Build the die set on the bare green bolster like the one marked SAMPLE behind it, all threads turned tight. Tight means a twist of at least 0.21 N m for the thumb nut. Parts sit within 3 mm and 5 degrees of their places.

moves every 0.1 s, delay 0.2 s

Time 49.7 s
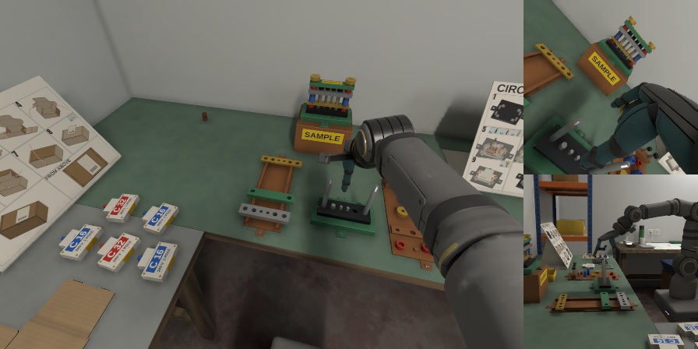C544 R548598355501600509521491597050t513496604i512581606m506537562e544549246

R531501510501478496500t500512500i500489500
R534505510501477496500t500513500i500487500
R535508511501476495500i500488500
R535510510501476495500t500501500i500497500
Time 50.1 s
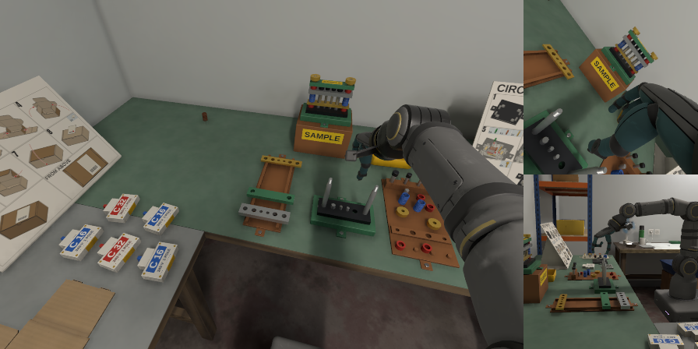C544 R556595357502600509501491600030t513511605i513570605m506537562e546549249

R534512511501476495500t500504499i500494499m500500498
R534513510501476495500t500502500i500497500m500500501
R534514510501476495500t500503499m499500500
R534515510500476495500t500501500m500500501
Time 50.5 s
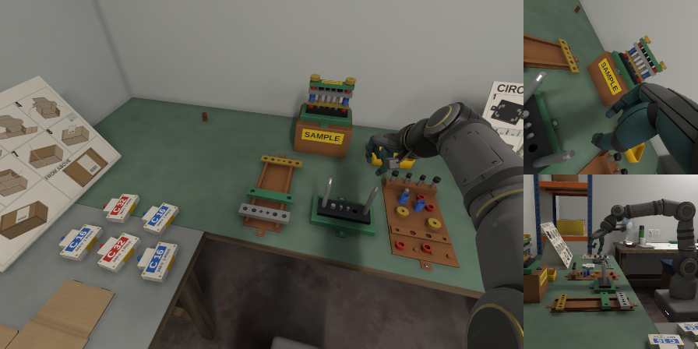C544 R568599361504599511473490596017t513519605i513560605m506537562e550550258

R534516510500476495500t500502500i500497500
R534517510500476495500t500505499i500494499m500500498
R534518510501476496500t500500501i500501500m500500501
R534519510501476496500t500499500i500502500e532524533
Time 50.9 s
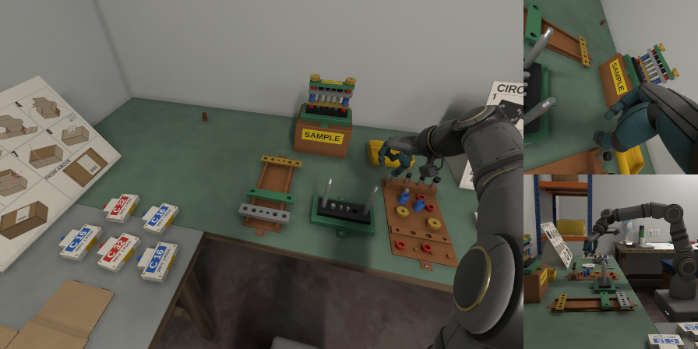C544 R579604364507599513447493584013t513522604i513557605m505537562e555553269

R534520510501476496500
R534521510501476495500
R533522510501477495500t500499500
R530523509500479496500
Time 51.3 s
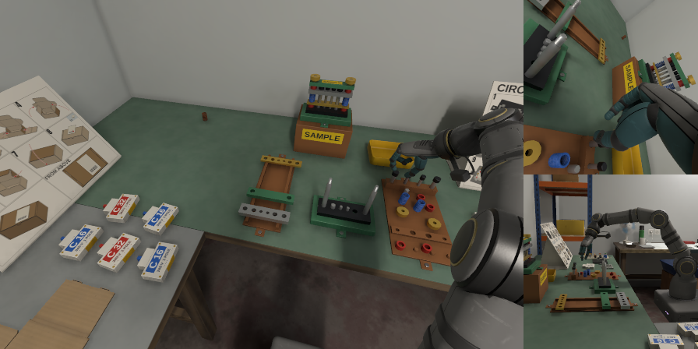C544 R590611367507598516424495565012t513522604i513556605m505537563e564561281

R526523507500482497500
R517522505500488498500
R509519502
R503513501
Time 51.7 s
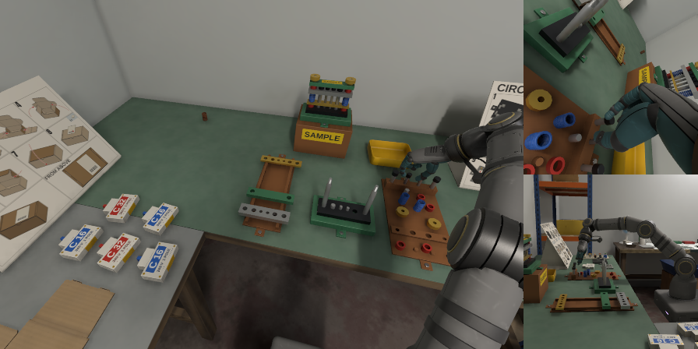C544 R600618371508598518410499544013t513522604i513557605m505537563e575575291

hold
hold
hold
hold
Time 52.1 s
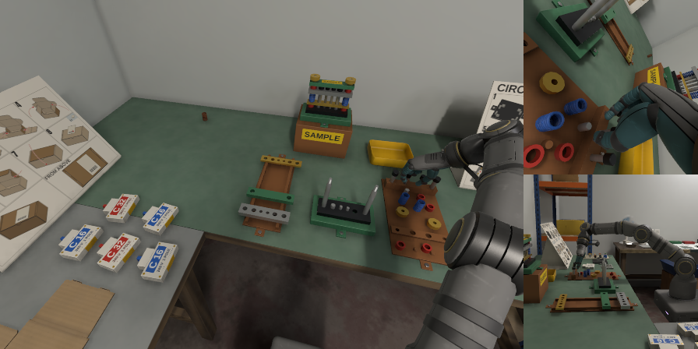C544 R603624371508598519408500539013t513522604i513557605m505537563e577579293

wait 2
R500507499
R499515498
R499521498
R499521499
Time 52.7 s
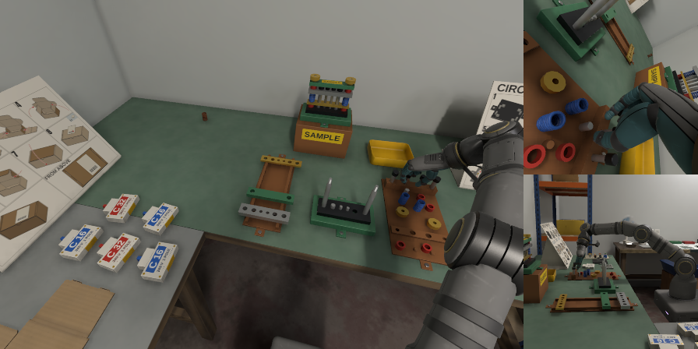C544 R603625371508598519408500539013t513522604i513557605m505537563e577579293

R500514500500500499500
R500507500
hold
hold
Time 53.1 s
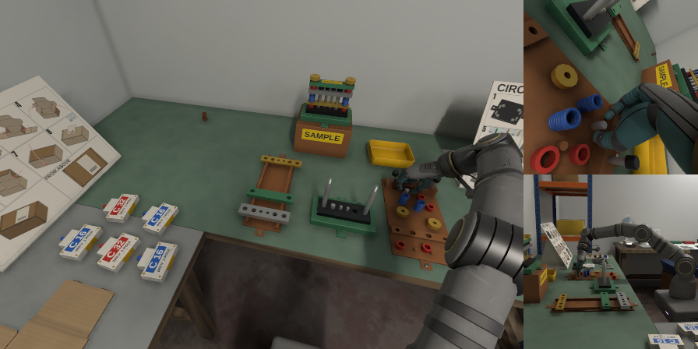C544 R602631371508598519408500539013t513522604i513557605m505537563e577578293

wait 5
Rt500505500i500496500
hold
Ri500496500
Rt500504500i500495500
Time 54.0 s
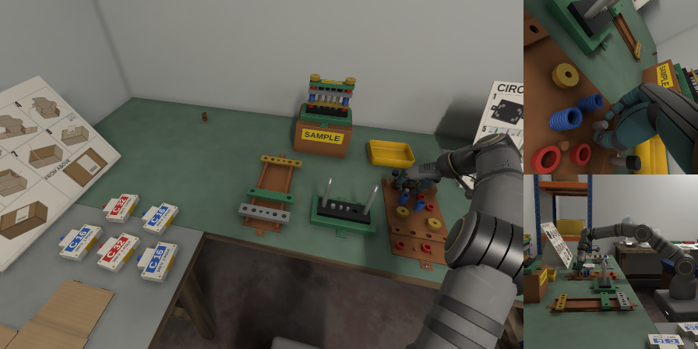C544 R602631371509598519408501539010t513524604i513555605m505537563e577578293

Rt500504500
Ri501495500
Rt500500501
Rt500503499i500496499m500500499
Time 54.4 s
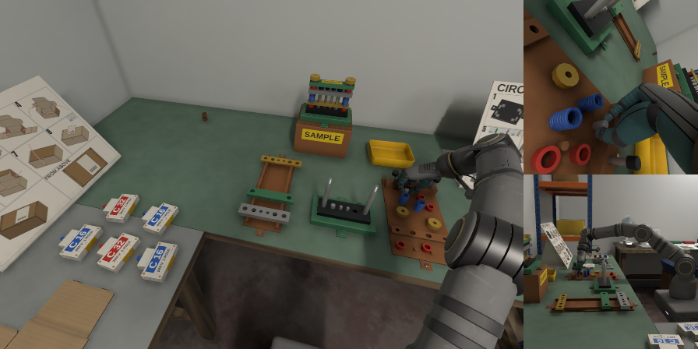C544 R602631371509598519408501539003t513528604i513551606m505537563e577578293

Rt501506498i501494498m500500497
Ri501495498
Rt501508498i501493498m500500497
Rm500500497
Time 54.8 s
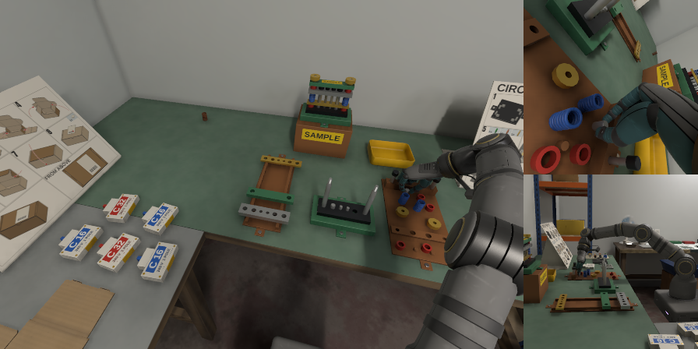C544 R602631371509598519408501539002t513528604i513549605m505537561e577578293

hold
Rm500500497
hold
hold
R499492500
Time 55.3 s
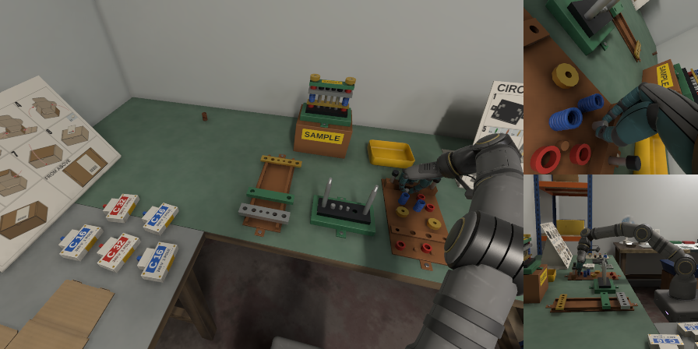C544 R602631371509598519408501539002t513529605i513549606m506537557e577578293

R498482499500501500500
R492470496501507500500
R486463493501513500500
R480463490501519501500
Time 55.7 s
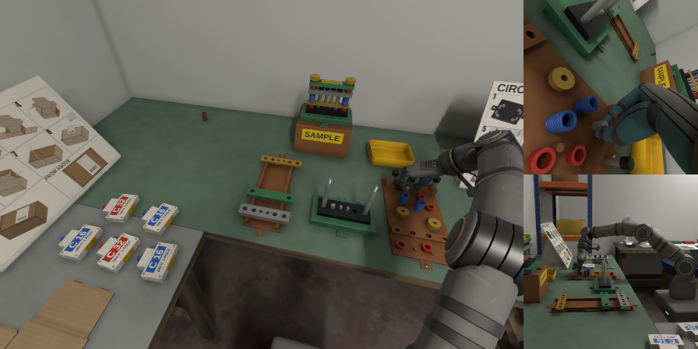C544 R602628371509598519408501540002t513529605i513549606m506537556e577577292

R476467489501522501500
R475472488500523501500
R474476488500524500500
R474479488500524500500
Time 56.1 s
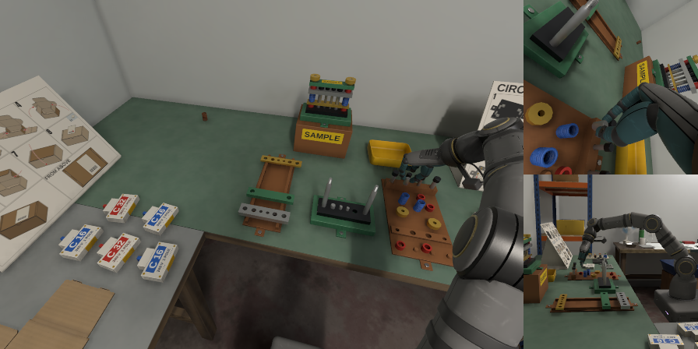C544 R595616368512598518419499559002t513529605i513549606m506537556e569566284

R474480488501524500500
R474481488501524501500
R474482488501524501500
R474484488500524501500
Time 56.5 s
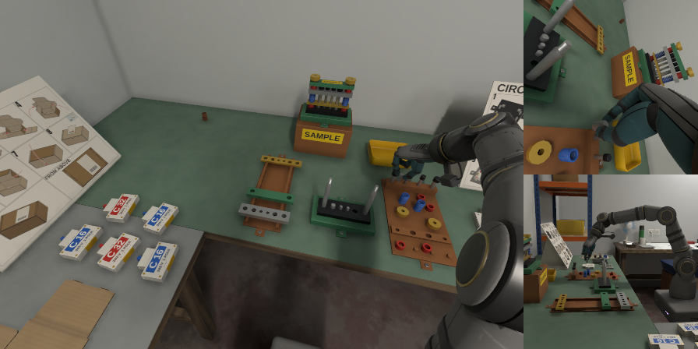C544 R587609363517598514439499579002t513529605i513549606m506537556e558556273

R474485489500524500500
R474486489501524500500
R474486489501524500500
R475487489501524501500
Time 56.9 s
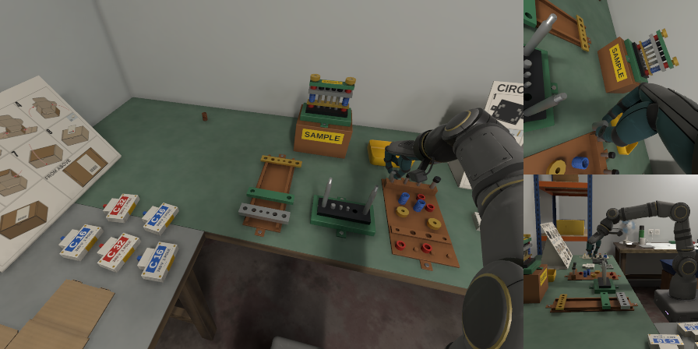C544 R578603359520598509464498593002t513529605i513549606m506537556e551551261

R475488489501524501500
R475490489501525501500
R475491489500524501500
R478494490500522500500
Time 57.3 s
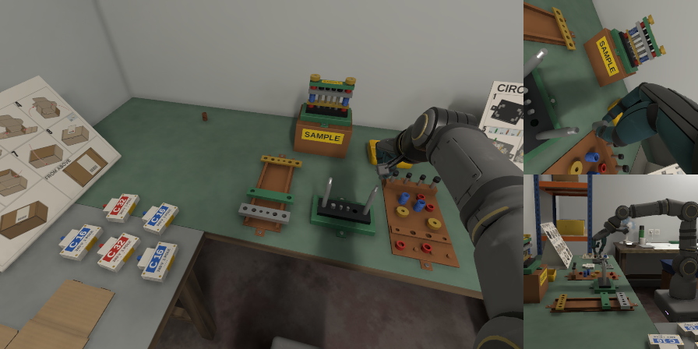C544 R569599355521598505492497600002t513529605i513549606m506537556e547550252

R481497492501519500500
R487505494501514500500
R492512496500509501500
R496522498500505501500
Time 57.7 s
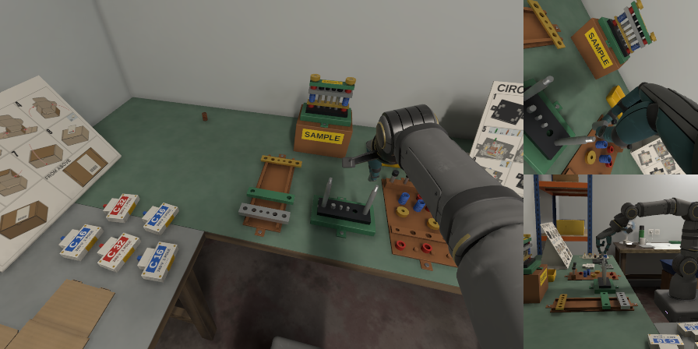C544 R561598351522598500516496599002t513529605i513549606m506537556e544550247

R499530499
R500535500
R501537500
R501537500
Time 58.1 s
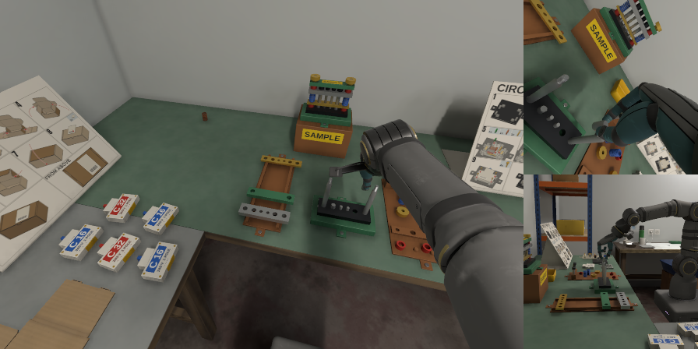C544 R560605350521598499523496597002t513529605i513549606m506537556e544550247

R501536500
R500532501
R500526501
R500516500
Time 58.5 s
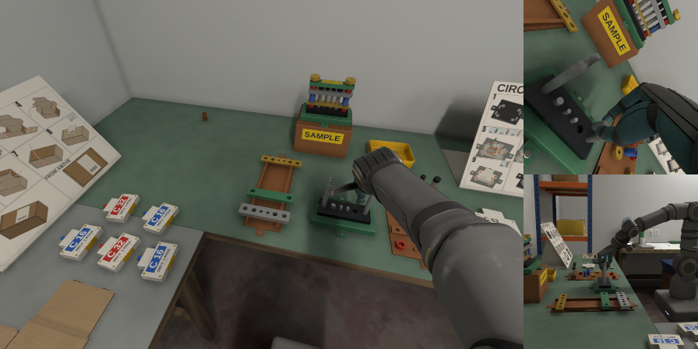C544 R560618350521598499523496597002t513529605i513549606m506537556e544550249

hold
R501502500
hold
hold
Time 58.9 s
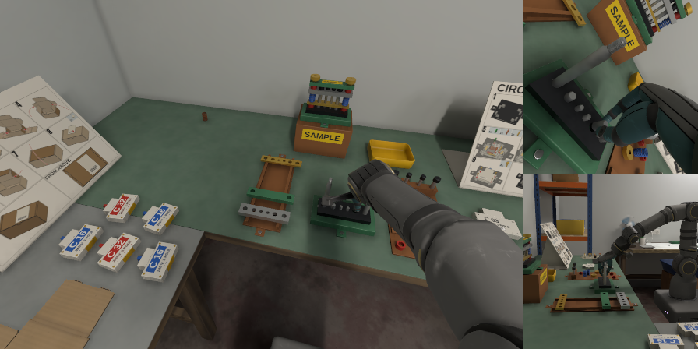C544 R560623350521598499522496597002t513529605i513549606m506537556e545550251

hold
hold
R501500501
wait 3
R501502500499500500500
R501504500
R501505500
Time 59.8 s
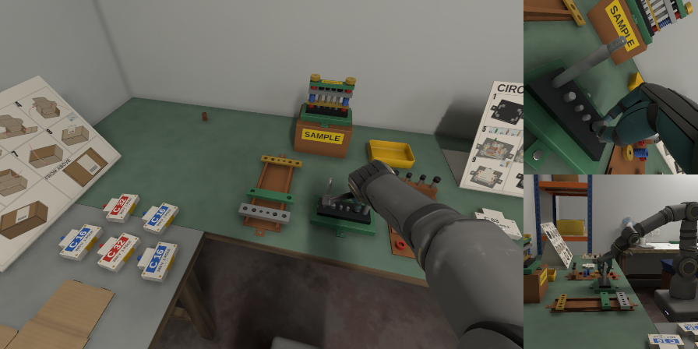C544 R560623350521598499522496597002t513529605i513549606m506537556e545550252

R501505500
hold
hold
hold
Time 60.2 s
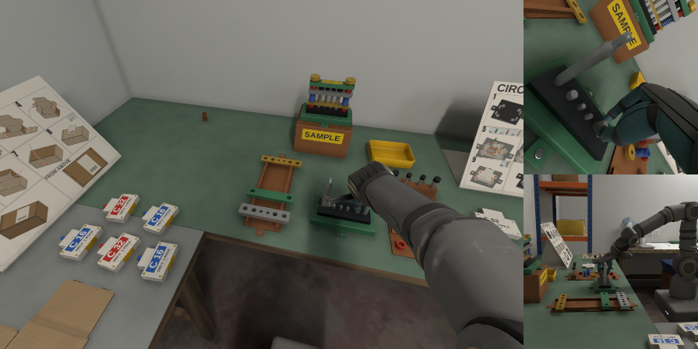C544 R560625350521598498523497597002t513529605i513549606m506537556e545550252

hold
R500503500
R500505500
R501505501
hold
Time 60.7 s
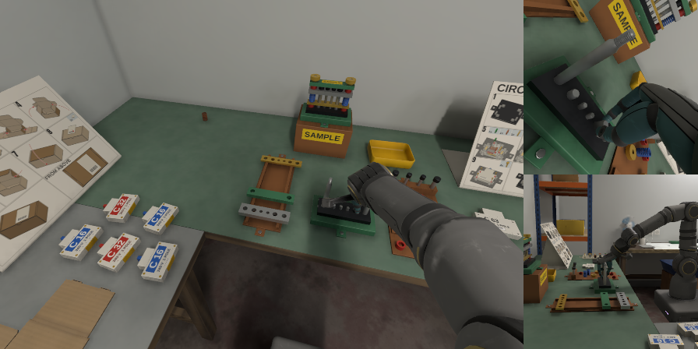C544 R560625350521598498522497597002t513529605i513549606m506537556e545550252

hold
hold
Rt501505499i501495499m500500499
Rt500502500i500498500
